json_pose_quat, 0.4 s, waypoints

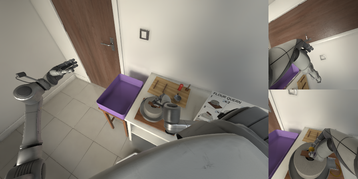R 405 -322 187, 42 22 -88, 54 -84 5, 7, tips 16 34 134, 17 67 135, 7 48 67, -11 46 60. L 676 95 445, 0 -99 17, -96 5 29, 104, tips 9 10 133, 25 -112 135, 7 -113 135, -11 -113 131. Camera 123 -32 815, 56 -25 -79, -41 -91 0
{"right": {"position": [0.405, -0.322, 0.187], "rotation": [0.046, -0.929, -0.277, -0.241], "gripper": 0.007, "thumb": [0.016, 0.034, 0.134], "index": [0.017, 0.067, 0.135], "middle": [0.007, 0.048, 0.067], "ring": [-0.011, 0.046, 0.060]}, "left": {"position": [0.676, 0.095, 0.445], "rotation": [0.616, 0.516, -0.384, 0.455], "gripper": 0.104, "thumb": [0.009, 0.010, 0.133], "index": [0.025, -0.112, 0.135], "middle": [0.007, -0.113, 0.135], "ring": [-0.011, -0.113, 0.131]}}

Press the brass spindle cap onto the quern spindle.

{"right": {"position": [0.405, -0.322, 0.177], "gripper": 0.000, "thumb": [0.019, 0.068, 0.119], "index": [0.023, 0.033, 0.119], "middle": [0.007, 0.049, 0.068]}, "left": {"position": [0.676, 0.096, 0.445]}}
